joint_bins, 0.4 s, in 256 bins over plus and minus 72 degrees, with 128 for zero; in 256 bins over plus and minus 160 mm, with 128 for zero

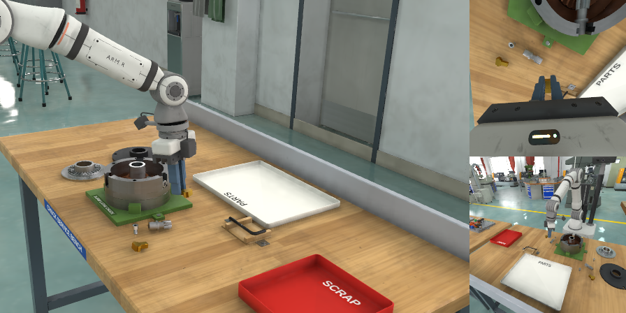R joints 7 17 102 -6 57 -128, 565 -82 95, 6 -9 -99, 83 56 -1, 11. Torso joints 347. Camera 98 -1075 580, 49 80 -35, 86 -51 4

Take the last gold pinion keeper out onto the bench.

136 136 134 123 110 124 0 128
